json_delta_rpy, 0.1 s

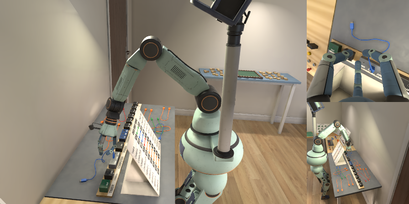R 501 122 114, 18 40 -90, -17 -89 -43, 28, tips 0 -22 147, 19 11 147, -19 11 147. Base. Camera 191 1072 843, 6 -91 -41, -100 -8 4

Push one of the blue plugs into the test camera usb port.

{"arm": {"position": {"x": 4.1, "y": 8.0, "z": -2.6}, "rotation": {"roll": -2.1, "pitch": -4.0, "yaw": 6.2}}}
